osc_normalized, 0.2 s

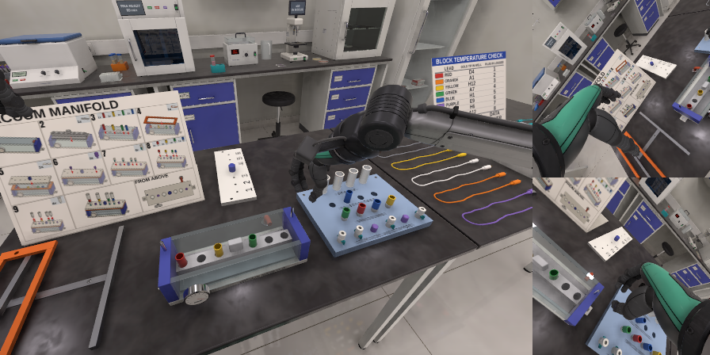R 522 -45 951, 1 0 -100, 84 55 1, 23, tips 15 28 124, 24 66 125, 6 66 125, -10 41 66, -21 40 59. L 367 351 1157, 0 0 -100, -100 0 0, 96, tips 15 12 123, 21 -106 124, 4 -106 125, -13 -107 122, -28 -104 102. Base. Head 5 27. Camera 172 7 1256, 79 7 -61, 8 -100 -1

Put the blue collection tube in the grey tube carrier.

[0.167, -0.225, -0.027, -0.013, 0.011, -0.095, 0.52, 0.000, 0.000, 0.000, 0.000, 0.000, 0.000, 0.000, 0.000, 0.000, 0.000, 0.000, 0.000, 0.000, 0.000, 0.000, 0.000, 0.000, 0.000, 0.000, 0.000, 0.000, -1.00, 0.000, 0.000, 0.000, 0.000, 0.000, 0.000, 0.000, 0.000, 0.000, 0.000, 0.000, 0.000, 0.000, 0.000, 0.000, 0.000, 0.000, 0.000, 0.000, 0.000]
